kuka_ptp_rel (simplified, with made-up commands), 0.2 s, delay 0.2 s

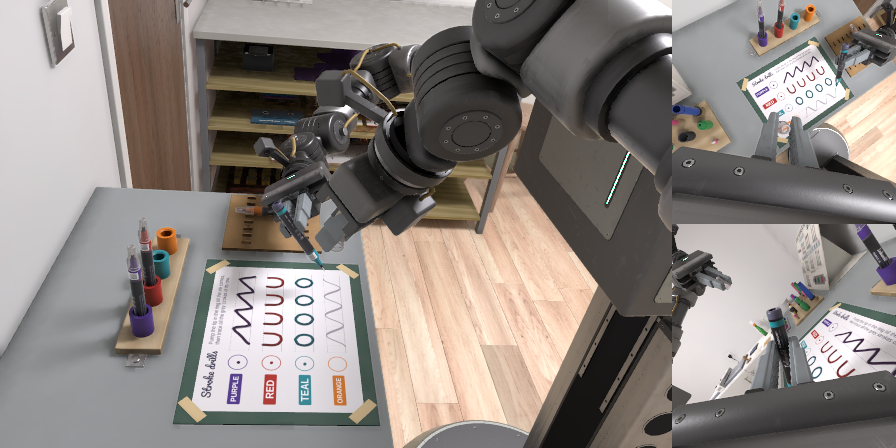R joints 58 48 -84 107 0 23 -84, 510 -64 996, 15 99 0, 81 -12 -57, 14. L joints 118 44 -87 126 -71 12 131, 488 168 1151, 32 -38 -87, -75 -66 0, 14. Torso joints 728. Base. Camera 573 623 1481, -15 -81 -57, -99 12 9

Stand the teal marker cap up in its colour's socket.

R: PTP_REL {A1 0.15, A2 -0.79, A3 2.11, A4 -0.47, A5 -2.10, A6 -0.18, A7 22.28}
R: GRIP(0.0)
L: PTP_REL {A1 -0.64, A2 -4.90, A3 -0.11, A4 -3.43, A5 0.34, A6 -1.39, A7 1.08}
L: GRIP(0.4)
SET_torso({t1 -0.9})
